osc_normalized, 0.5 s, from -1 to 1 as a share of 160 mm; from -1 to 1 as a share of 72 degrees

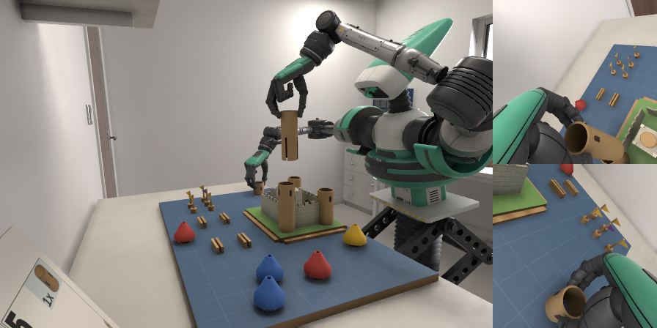R 478 -276 61, 0 -1 -100, 88 48 0, 37, tips 15 17 124, 23 69 125, 6 69 126, -10 43 56, -22 41 51. L 489 101 341, -1 0 -100, -94 34 1, 37, tips 15 -17 125, 24 -69 126, 6 -68 125, -10 -41 57, -21 -41 52. Base. Camera 753 832 347, -20 -96 -18, -98 21 -3

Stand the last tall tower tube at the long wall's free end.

[0.000, 0.000, 0.000, 0.000, 0.000, 0.000, 0.54, 0.000, 0.000, 0.000, 0.000, 0.000, 0.000, 0.000, 0.000, 0.000, 0.000, 0.000, 0.000, 0.000, 0.000, 0.000, 0.197, -0.665, -0.138, 0.004, -0.003, 0.568, 0.55, 0.000, 0.000, 0.000, 0.003, 0.009, 0.000, 0.000, 0.000, 0.000, -0.003, -0.015, -0.008, 0.000, -0.006, -0.006, 0.000, 0.000, 0.000]
